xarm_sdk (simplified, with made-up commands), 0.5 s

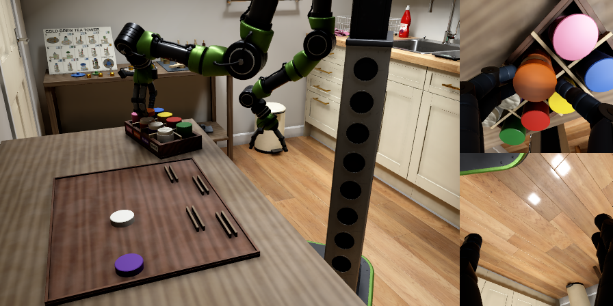R 246 -268 660, -2 -16 -99, 100 -1 -2, 126, tips 0 -75 146, 12 74 147, -12 74 147. L 535 190 925, 0 4 -100, 9 -99 -4, 41, tips 0 28 143, 12 -30 146, -12 -30 146. Base. Camera -155 1281 1308, 32 -86 -39, -94 -35 0
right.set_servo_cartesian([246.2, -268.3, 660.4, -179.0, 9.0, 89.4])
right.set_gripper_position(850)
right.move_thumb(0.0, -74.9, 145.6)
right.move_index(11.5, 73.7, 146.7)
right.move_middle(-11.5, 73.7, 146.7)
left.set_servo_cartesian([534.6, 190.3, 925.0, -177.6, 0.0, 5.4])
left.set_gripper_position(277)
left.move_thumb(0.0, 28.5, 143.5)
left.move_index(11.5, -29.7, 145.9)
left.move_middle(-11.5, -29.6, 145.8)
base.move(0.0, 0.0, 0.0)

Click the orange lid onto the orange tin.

right.set_servo_cartesian([246.3, -268.4, 660.4, -179.0, 9.1, 89.4])
right.move_index(11.5, 73.6, 146.8)
right.move_middle(-11.5, 73.6, 146.8)
left.set_servo_cartesian([534.2, 191.0, 912.4, -177.6, 0.0, 5.4])
left.set_gripper_position(174)
left.move_thumb(0.0, 1.3, 133.4)
left.move_index(11.5, -4.7, 137.9)
left.move_middle(-11.5, -4.7, 137.9)
